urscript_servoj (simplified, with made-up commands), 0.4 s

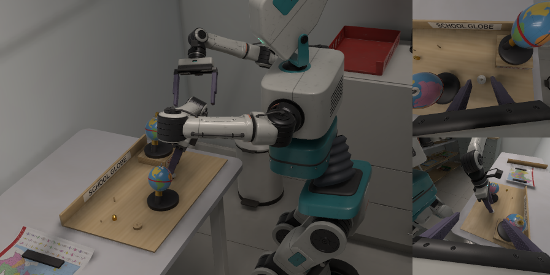R joints 69 35 -49 88 112 -90 132, 463 -50 975, -20 73 -65, 98 21 -7, 128. L joints 103 34 -113 118 -113 74 99, 475 138 818, 40 7 -91, 17 -99 0, 56. Torso joints 273. Base. Camera -430 1705 2018, 38 -77 -52, -92 -39 -8
right: servoj([1.2041, 0.6052, -0.8512, 1.5303, 1.9597, -1.5640, 2.3049])
right: rq_move(0)
left: servoj([1.8010, 0.5874, -1.9766, 2.0640, -1.9645, 1.2841, 1.7356])
left: rq_move(143)
set_torso([0.273])
set_base([0.000, 0.000, 0.0000])

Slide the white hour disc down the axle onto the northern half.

left: servoj([1.7809, 0.5826, -1.9846, 2.0448, -1.9845, 1.2718, 1.7320])
set_base([0.000, 0.000, -0.0001])
